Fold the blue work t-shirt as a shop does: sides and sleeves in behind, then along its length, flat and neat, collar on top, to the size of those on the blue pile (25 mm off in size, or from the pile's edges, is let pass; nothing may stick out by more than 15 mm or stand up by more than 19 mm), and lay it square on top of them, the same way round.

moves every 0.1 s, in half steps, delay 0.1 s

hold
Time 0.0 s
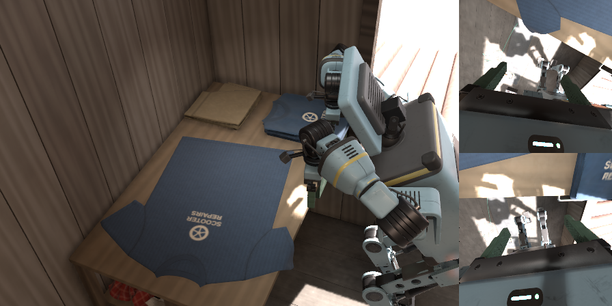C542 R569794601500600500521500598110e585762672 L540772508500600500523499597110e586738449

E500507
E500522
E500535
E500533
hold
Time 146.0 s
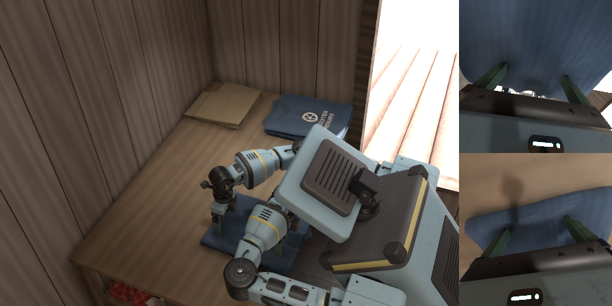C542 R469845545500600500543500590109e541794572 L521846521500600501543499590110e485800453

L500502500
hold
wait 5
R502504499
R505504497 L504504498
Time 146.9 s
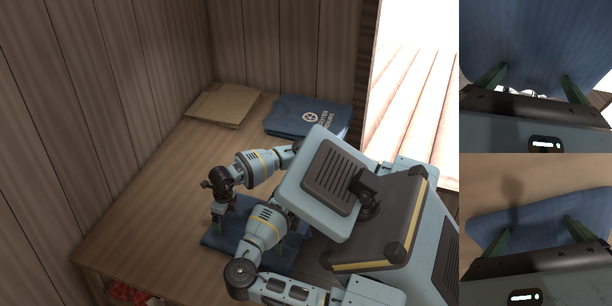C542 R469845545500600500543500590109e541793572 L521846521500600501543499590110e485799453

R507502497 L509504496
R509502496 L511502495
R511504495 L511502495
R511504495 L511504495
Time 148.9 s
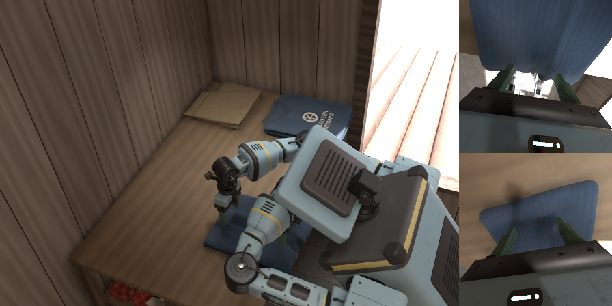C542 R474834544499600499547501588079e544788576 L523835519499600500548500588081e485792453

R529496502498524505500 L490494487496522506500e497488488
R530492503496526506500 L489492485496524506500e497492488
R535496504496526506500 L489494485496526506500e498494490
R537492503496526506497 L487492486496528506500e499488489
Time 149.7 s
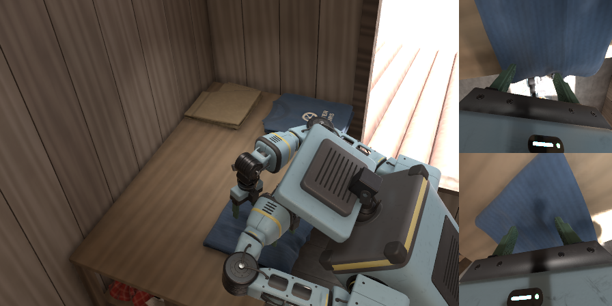C542 R488831545489599498577510564076e555786591 L518832513489599499577509564077e485784447

R544492504496534506500 L486492480496534506500
R542488505494534507500 L485490483496534506500
R542490505494534507500 L485492483495534509500
R544492504497534508500 L485490483495534509500
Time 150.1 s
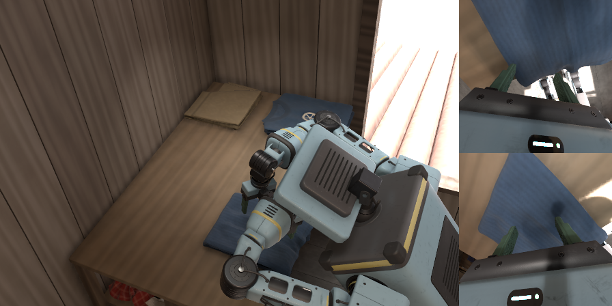C542 R497829546483599500589516543076e562785598 L515830509484599500589514542077e484782443

R544492504497534508500e532482520 L484490481497534508500e501478473
R542490505496534506500e532484520 L484490481497534508500e503468468
R543490506496534506500 L485490483495534509500e502474472
R543492506496534506500 L486492484494532507500e500488476
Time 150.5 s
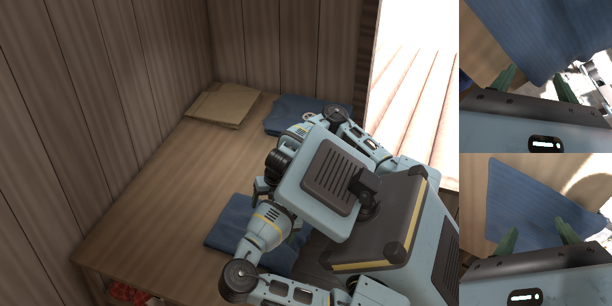C542 R506826547477597503596522518076e569782603 L511828505478597503596521518077e484778437

R540490505497532508500 L486492484496530506500
R539490504497530508500 L486492484497530508500
R539492504496530506500 L488492484497530508500
R537492504496530506500 L489492485496530506500
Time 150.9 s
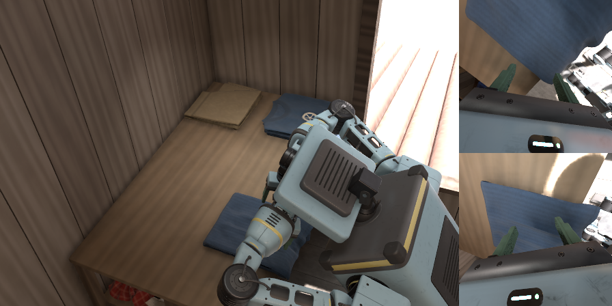C542 R515825548472596507596528495076e575780606 L508826502473596507596527494077e483777432

R536492505498528505500 L489492485496528506500
R533494504498524505500 L490494487498524505500
R530494503497522504500 L490494489498522505500
R528494502497522504500 L490494489498522505500
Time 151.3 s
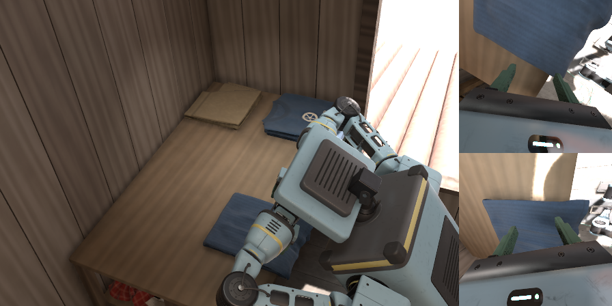C542 R523823549470595511591532475076e579778608 L506824498470595511591531474077e483777426

R526494503497520504500 L491494491498520505500
R521496503499516503500e512488503 L494496492497516504500
R512498503499510503500
L497500499500502500500
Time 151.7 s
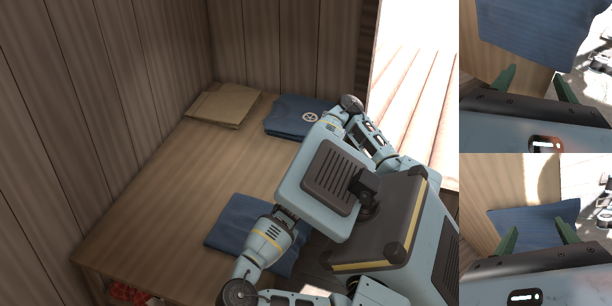C542 R528822549469594514586534461076e582777609 L504823496469594514585534461077e483778422

hold
L500500500
hold
hold
hold
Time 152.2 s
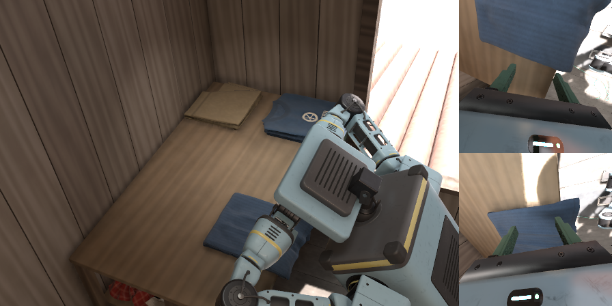C542 R529822550468594514585535460076e582776609 L504823496469594514585534460077e483778422

hold
Re499494498 L500502500e501492497
Le502490499
R500502500e500490500 Le501490497
Re499492498
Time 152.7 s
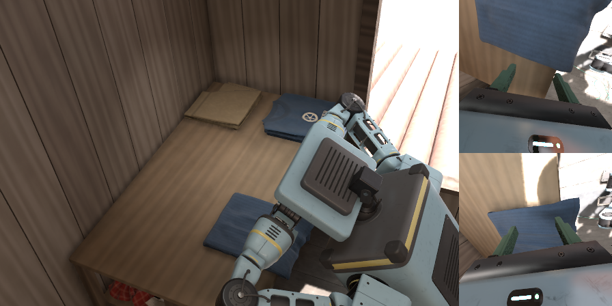C542 R529822550468594514585535460076e582775609 L504823496469594514585534460077e483776422

Re500486500 Le504488498
Re500484500 Le504486498
Re500482500 L500500500e504484498
R502502499e500482500 Le504484498
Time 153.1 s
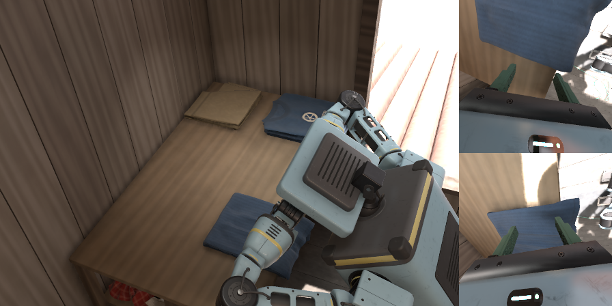C542 R529822550469594514585535460076e583773609 L504823496469594514585534460077e483774422

Re500482500 Le501482497
Re499480498 Le503480496
R500502500e499480498 L498502501e502482499
Re499480498 Le502482499
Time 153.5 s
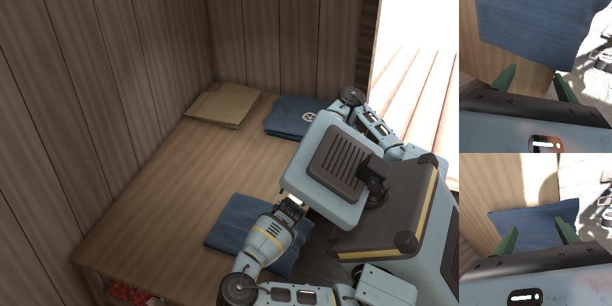C542 R529822549469594514585535460076e583768609 L504823496469594514585534460077e483770421

Re499476498 Le502478499
Re499476498 Le502478499
Re498476496 Le502476499
Re501478497 Le504478500
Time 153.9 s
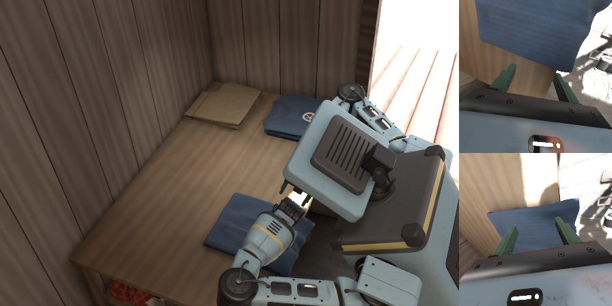C542 R529822549469594514585535460076e583764609 L504824496469594514585534460077e484765421

Re501478497 Le504478500
R502500499500498500500e500474496 Le506476499
Re500474496 Le506474499
Re502478495 Le506476499
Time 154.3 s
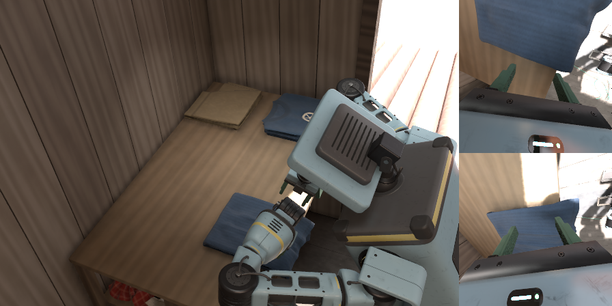C542 R529822549469594514585535460076e583758608 L504824496469594514585534460077e485760421

Re502478495 Le508478498
Re501476493 L500498500e508476498
Re501480493 L499500498e508480498
Re502482495 L500498500e508482498
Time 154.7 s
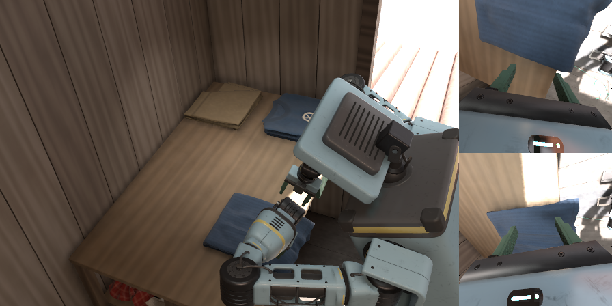C542 R529822549469594514585535460076e583753606 L504824496469594514585534460077e486755421

R500496500e504482494 Le507480501
Re502484495 Le507484501
L500498500
R500498500e503490496 Le504490498
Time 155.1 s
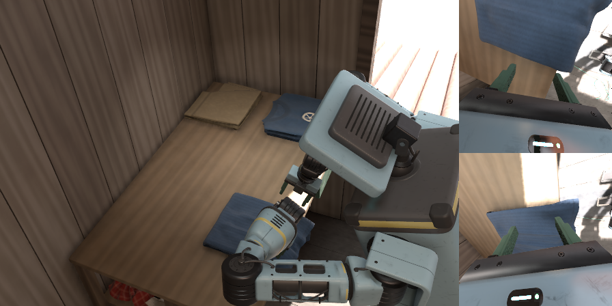C542 R529822549469594514585534460076e584750605 L504824496469594514585534460077e488751422

hold
L498494501
hold
L498496501
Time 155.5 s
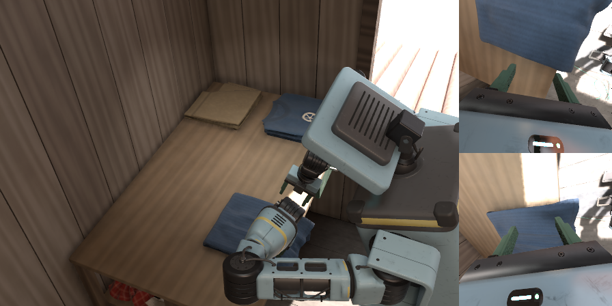C542 R529822549469594514585534460076e584749605 L504824496469594514585534460077e489750422

hold
hold
B497499500
B486496500
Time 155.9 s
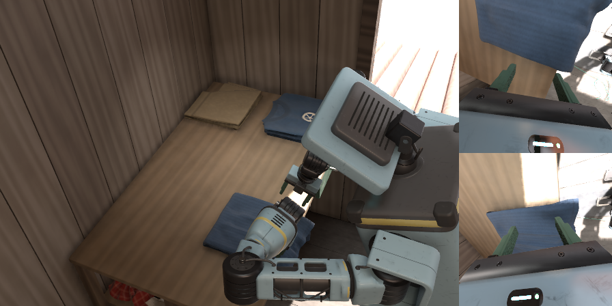C542 R529822549469594514585534460076e584749605 L504823496469594514585534460077e489750422

B471491501
B461488501
B459487501
B468490500
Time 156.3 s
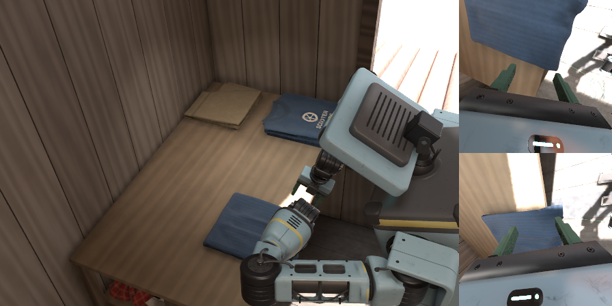C542 R542822547469594514585534460076e594749603 L517823494469594514585534460077e499750420

B484495500
hold
hold
hold
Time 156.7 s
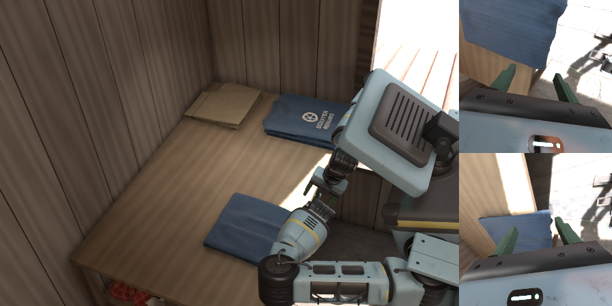C542 R548822546468594514585535460076e603748602 L524823493469594514585534460077e509750418

hold
hold
hold
hold
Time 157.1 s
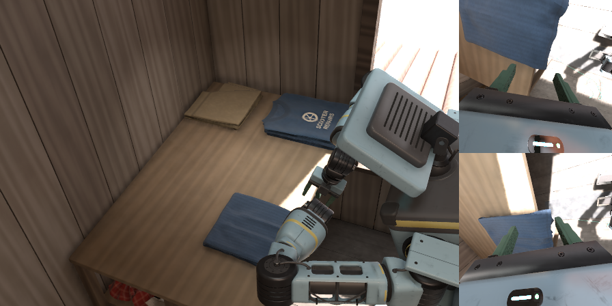C542 R548822546468594514585535460076e603748602 L523823493469594514585534460077e508750419

R503502492504502505518 L505502496504502505517
R506504484511504508500 L509504491511504508500
R509506476514504511500 L512506488514506511500
R507508472516506515500 L513508485516506515500
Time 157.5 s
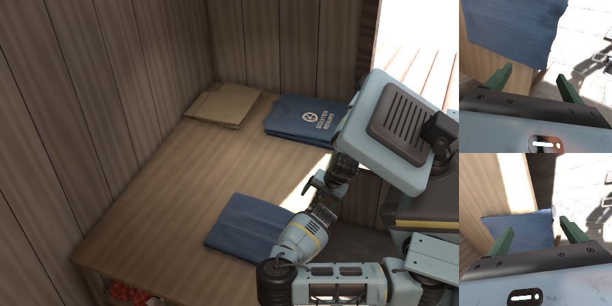C542 R549823544465592519583540461094e600749600 L525824492466592519583539460094e508751417

R508512474517506517500 L514512487517506517500
R508516474518506516500 L514516487519506518500
R507520477519508518500 L514518487522508518500
R507524477522508518500e444534442 L514524487522508518500
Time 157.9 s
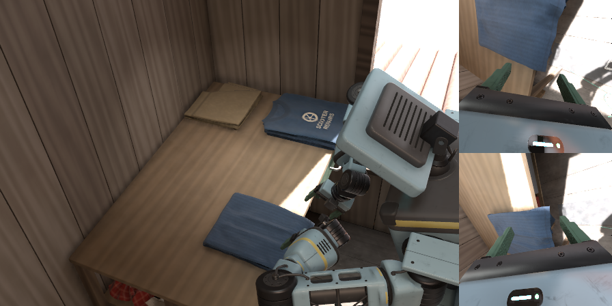C542 R550825539456584533576554463094e591754593 L528827489456584533575554463094e508756412

R506524480523508520500e447534439 L511526490522508518500
R506526484523508520500e448528436 L510526493523508520500
R507530490520508519500e452522430 L510528493521508521500
R504530494520508519500e455518428 L508530494521510521500
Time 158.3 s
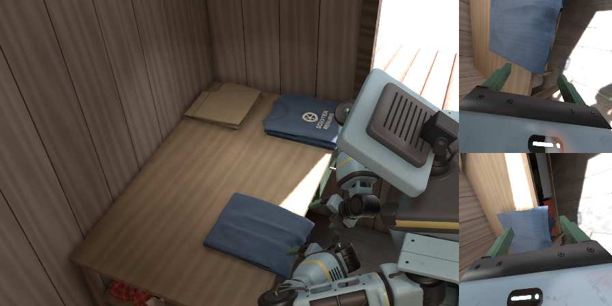C542 R552831535447570548564570469094e580761580 L530833487447570548565570469094e510766407

R503532496518508520500e462520427 L505532497518510520500e518554476
R503538496516508521500e467526429 L504538500516508519500e524564471
R504538498514508520500e475528432 L504540498516508519500e529566469
R502536499512508516500e480526439 L504538498516508519500e531560468
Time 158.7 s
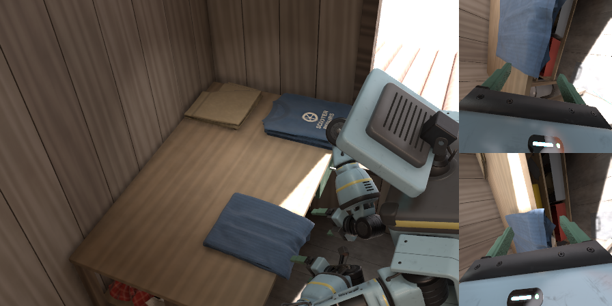C542 R552839534441554560551583476094e571765565 L531840486441555560552582475094e514778402

R500534500511506515500e485524445 L504536500512508516500e530552470
R501530502510504513500e493526457 L501528502510506513500e528542474
R501518502 L500516500e517524483
R500506500501502502500 L500506500
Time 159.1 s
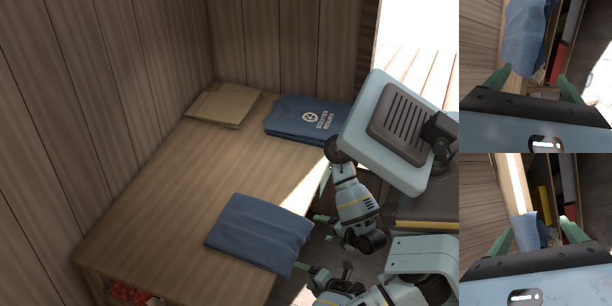C542 R553846534439543566541589481094e568771553 L532847486439543567541589480094e520789396

hold
hold
hold
R496504502 L496502502
R494506505 L493504503
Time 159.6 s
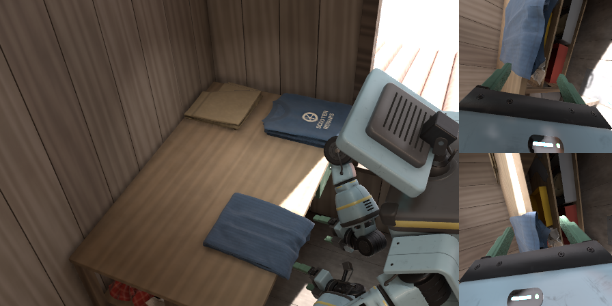C542 R553846534439543567541589480094e568772553 L532847486439543567541589481094e521790395

R492506506 L489506505
R492506506 L488506503
R491506504 L490504502
R491506504 L490504502
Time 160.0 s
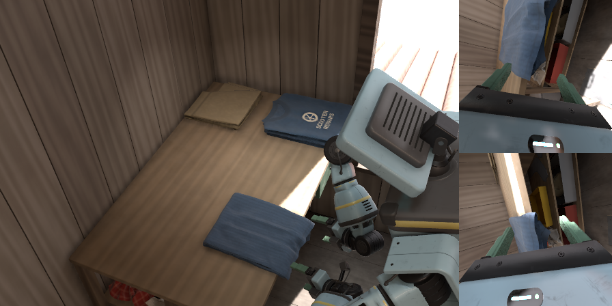C542 R551847535439543567541589480094e568772553 L530849487439543567541589481094e521790395

R491506504 L491504504
R492506506 L491506504
R492504506 L491504504
R491504504 L489504505
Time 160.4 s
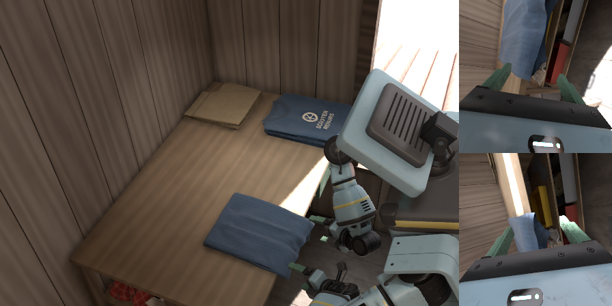C542 R549848536439543567541589480094e568772553 L528850488439543567541589481094e520790396

R489504505 L489502505
R489504505501500497500 L489502505
R491502504 L488502503
R491502504500500500500 L490502502501500502500
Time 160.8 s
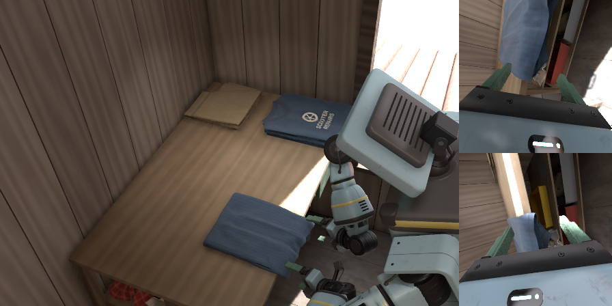C542 R547849537439543567542589481094e568772554 L525850489439543567541589481094e520790396

R490502507 L491500504
R490500507 L492500506
R489500505 L489500505
R489500505 L488500503
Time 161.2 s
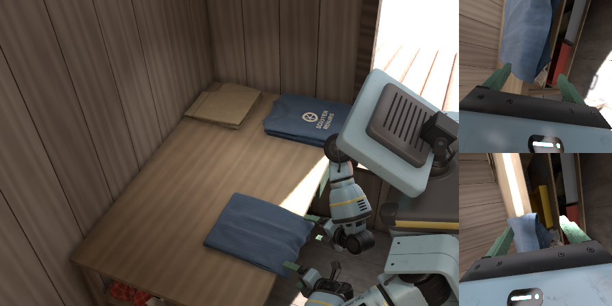C542 R545849539439543567541589481094e568771554 L523850490439542567541589481094e520789396

R489498505 L488500503e494490507
R489498505 L489500505e494490507
R489500505 L490500507
R491500504 L489500505
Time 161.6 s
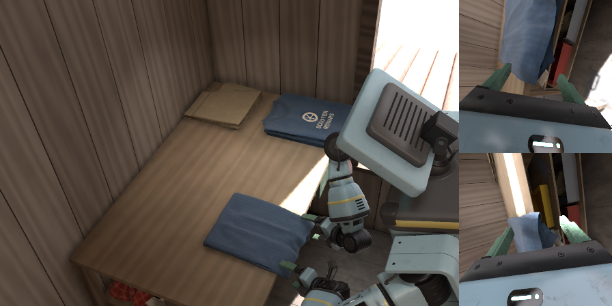C542 R542849540439543567541589481094e568770555 L521850491439542567541589481094e519788397

R491498504 L489498505
R489500505 L489498505
R489500505 L491498504
R489498505 L491498504
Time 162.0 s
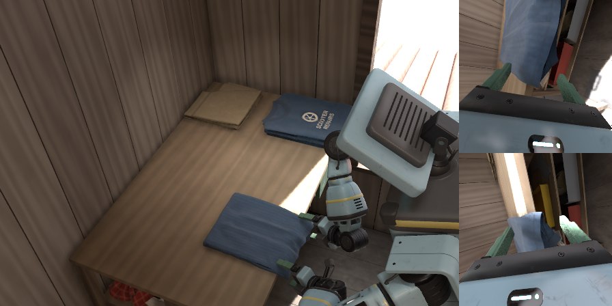C542 R540849541439543567541589481094e568769555 L519850492439542567541589481094e519787398

R491498504 L489498505
R491498504 L489498505
R489498505 L489498505
R489496505 L489498505
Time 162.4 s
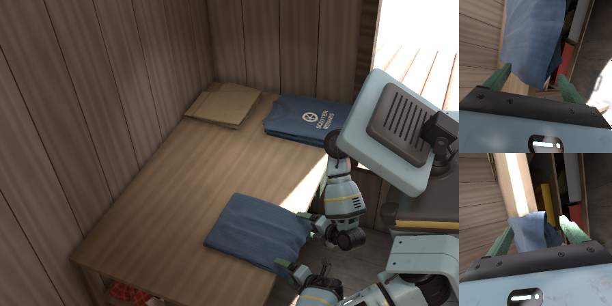C542 R538849542439543567541589481094e568768556 L517850493439542567541589481094e518786398

R488496503 L491496504
R488496503 L491496504
R491496504 L491496504
R495498504 L493498503
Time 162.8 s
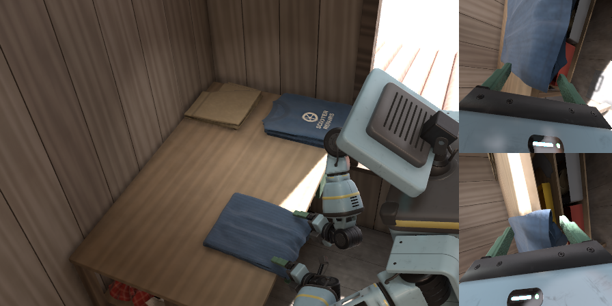C542 R536848543439543567541589481094e568767557 L514849494439542567541589481094e518786398

hold
hold
hold
R501494497500500500460 L504494498500500500460
R505490496500500500460 L507490497499500498460
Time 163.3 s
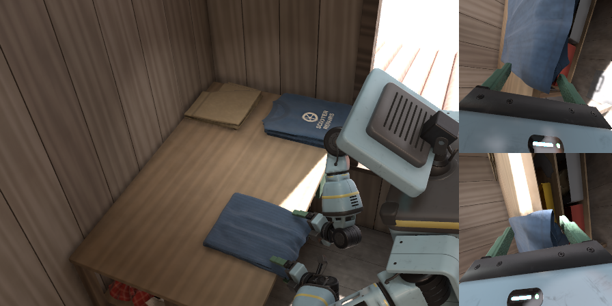C542 R535848543439543567541589480094e568766557 L514849494439542567541589481094e518785398

R507486497500500500460 L509488496499500498460
R505488497500500500460 L507488497498500501460
R502492499501500502460 L505492497500500500460
R500496500500500500460 L502498499500500500460
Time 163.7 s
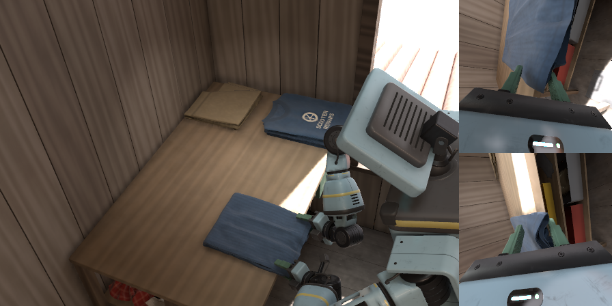C542 R536845542439543567541589480042e568765557 L515846493439543567541589480045e517784397

R500500500500500500490 L500500500500500500490
R500500500500500500493 L500500500500500500492e496496506
R502500499500500500492 L502502499500500500495
R500498500500500500494 L500500500500500500491
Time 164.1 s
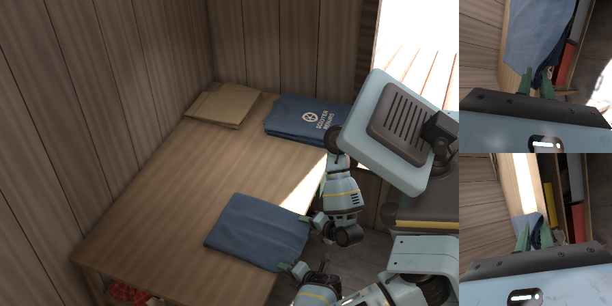C542 R536845542439543567541589481011e568765557 L516846493439543567541589480018e517784397

L500500500500500500495
R500502500
hold
hold
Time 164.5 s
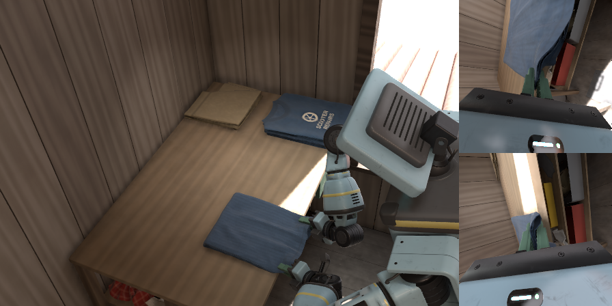C542 R536845542439543567541589481007e568765557 L516846493439542567541589480007e517784398

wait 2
R500490500499500498500 L500492500498500496500
R498480501498500496500 L498482501497500495500
R496472502497500495500 L498474501497500495500
R496470502497500495500 L496470502497500495500
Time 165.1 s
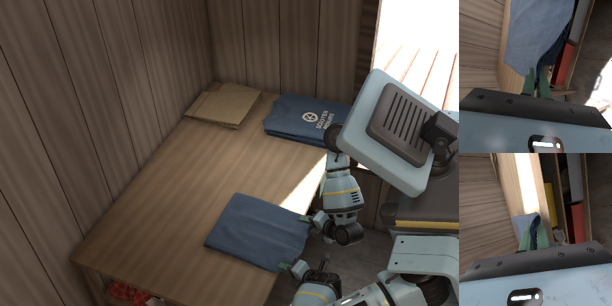C542 R536843542439544567542588480007e568763558 L515844493440544566542588480007e516782397

R496468502497500495500 L496466502497498495500
R496466502497500495500 L496466502497498495500
R497464504497500495500 L496464502497500495500e490468498
R495462503497500495500 L495462503498500492500e489462496
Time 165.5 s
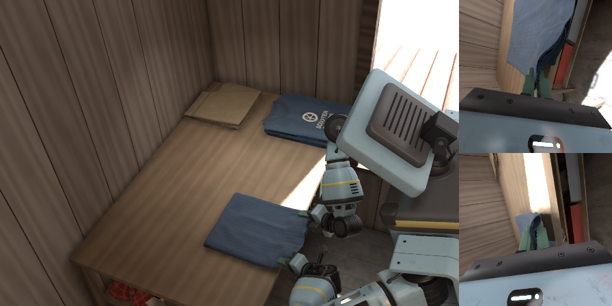C542 R536836543441548565546586478007e568756561 L515837494441548565546586478007e515777396

R493460503497500493500 L495460503497500493500
R495458503496500491500 L495458503496500491500
R495456503496502491500 L493458503496500491500
R493454503496502491500 L493456503495500489500
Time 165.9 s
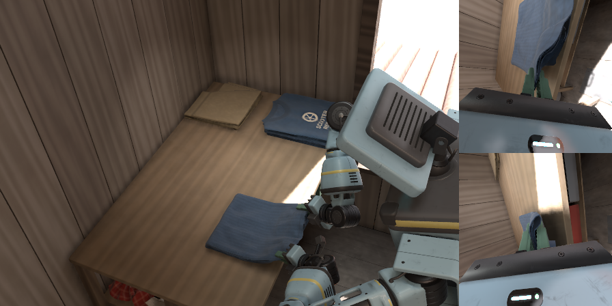C542 R534828543444553564550583476007e570747565 L514829494444553564551583476007e513769395

R491454504497500488500 L490454502495500489500
R490454507497500488500e517450517 L488452503495498489500e493448499
R489454505495500489500e518452516 L491454504494498487500e494446501
R489452505495500489500 L492452506494500487500e496446500
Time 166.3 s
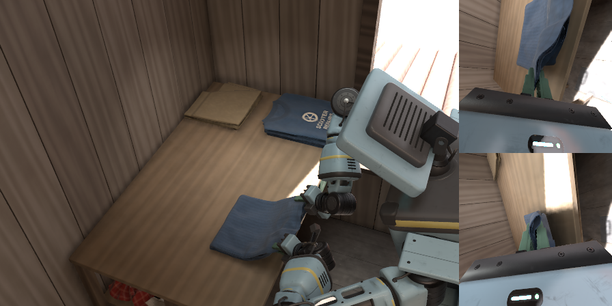C542 R533818544448559562557578474007e573738569 L511819495448559562557578473007e512760394

R489452505494500487500 L489450505494500487500e498448496
R488450508494500487500 L489450505494500487500e501448497
R487448506494500487500 L489448505494500487500e503446496
R489448505494502487500 L491450504494500487500e504448498
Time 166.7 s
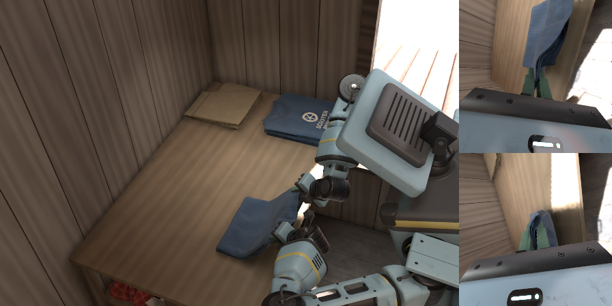C542 R530807545453566559563572470007e577729573 L509809496454566559563571470007e511749394

R491450504493502486500 L490450502493500486500e506452499
R491448504493500486500 L491448504492500484500e507448497
R491448504492500484500 L493448503492500484500e509448500
R493452503492500484500 L493452503492498484500
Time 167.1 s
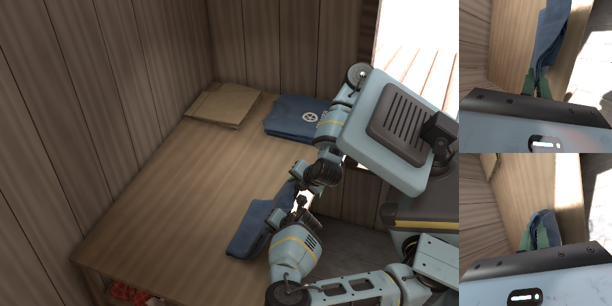C542 R528796546461573556570563467007e582721576 L507797497461573556570563466007e512738393

R494450505495500485500 L493450503492498484500
R492450506495500485500 L495450503492500482500
R493450503492502484500 L496452502492500484500
R495452503492502484500 L496452502492500484500
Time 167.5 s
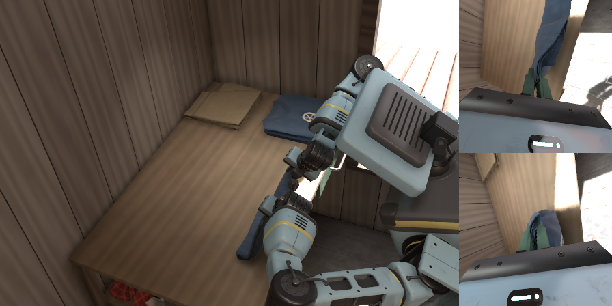C542 R527785547470580552577553464007e586717577 L505787498470580552577552464007e514729394

R496452502493500486500 L498454501492500484500
R496454502493500486500 L498454501492500484500e507472510
R496456502492500484500 L498456501492500484500
R498456501492500484500 L500456500492500482500
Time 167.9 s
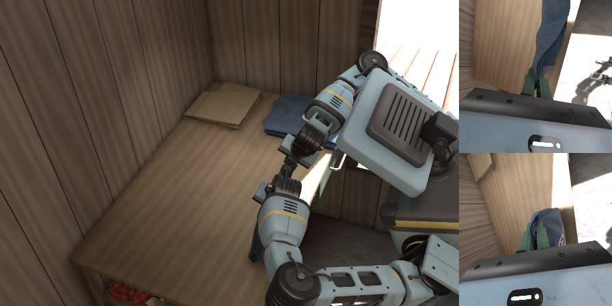C542 R526775547479586547582542461007e588713577 L505777498479586547582541461007e515724395

R500460500494500483500 L500460500492500482500
R500460500494502483500 L501458502492500484500
R500462500493502486500 L502462499493500486500
R500464500493500486500 L502464499493500486500
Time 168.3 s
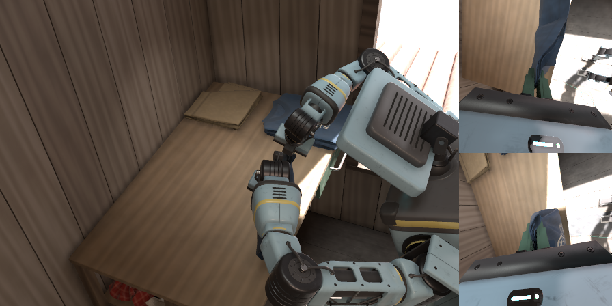C542 R526766547490590543587529459007e588711575 L505767499490590542587528459007e516721398

R500466500494500487500 L502466499493500486500
R500468500494500487500 L500470500494500487500
R501472502495500489500e499484483 L500472500495498489500
R502476499498500490500e503482483 L502476499496500491500e503486512
